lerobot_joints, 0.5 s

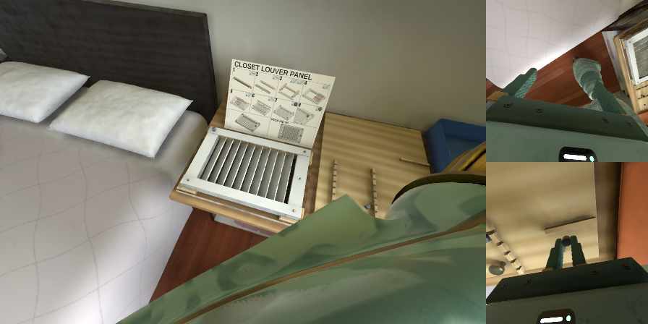R joints -19 24 78 62 56 -99 -5, -29 -680 845, 0 -1 -100, -71 -70 1, 16. L joints 113 -22 79 95 -62 -135 -28, 391 413 1369, 0 0 -100, 0 -100 0, 110. Torso joints 490. Base. Head -28 56. Camera 88 -33 1516, 49 -26 -83, -47 -88 0
{"right_j1.pos": -18.8, "right_j2.pos": 24.5, "right_j3.pos": 78.0, "right_j4.pos": 62.4, "right_j5.pos": 55.5, "right_j6.pos": -99.1, "right_j7.pos": -5.5, "right_grip.pos": 14, "left_j1.pos": 113.4, "left_j2.pos": -22.1, "left_j3.pos": 79.3, "left_j4.pos": 95.1, "left_j5.pos": -62.5, "left_j6.pos": -134.6, "left_j7.pos": -28.1, "left_grip.pos": 100, "t1.pos": 490.3, "forward.pos": 0.0, "left.pos": 0.0, "turn_left.pos": 0.0, "pan.pos": -27.9, "tilt.pos": 56.1}

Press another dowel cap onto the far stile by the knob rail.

{"right_j1.pos": -9.9, "right_j2.pos": 17.8, "right_j3.pos": 73.6, "right_j4.pos": 81.9, "right_j5.pos": 55.7, "right_j6.pos": -117.4, "right_j7.pos": 13.1, "right_grip.pos": 0, "left_j1.pos": 113.3, "left_j2.pos": -22.2, "left_j3.pos": 79.3, "left_j4.pos": 95.3, "left_j5.pos": -62.4, "left_j6.pos": -134.5, "left_j7.pos": -28.2, "left_grip.pos": 100, "t1.pos": 491.4, "forward.pos": 0.0, "left.pos": 0.0, "turn_left.pos": 0.0, "pan.pos": -27.9, "tilt.pos": 56.1}
